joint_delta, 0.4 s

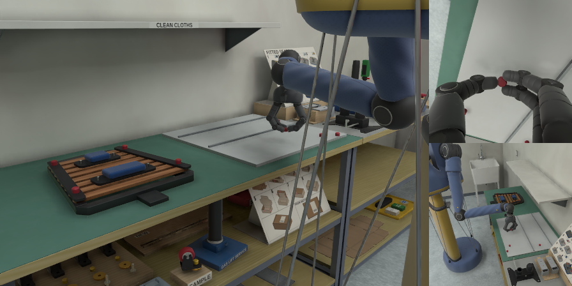R joints -15 11 42 107 56 -111 -85, 288 -716 815, -1 -1 -100, 99 -14 0, 7, tips 0 -16 158, 15 13 160, -15 13 159. Torso joints 925. Base. Camera 82 763 1199, 30 -91 -28, -95 -32 0

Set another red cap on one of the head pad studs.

R492528401542498472616496t500502499i500498499m500498499 B500500500
